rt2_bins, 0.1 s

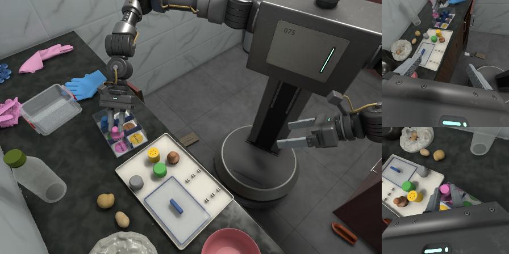R 592 -466 127, 68 27 -68, 36 -93 -1, 25. L 434 61 283, 18 -78 -59, -92 7 -38, 110. Camera 896 26 848, -50 -30 -81, -51 86 0

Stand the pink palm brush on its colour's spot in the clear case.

0 128 127 124 128 128 128 206 128 128 128 128 128 128 0
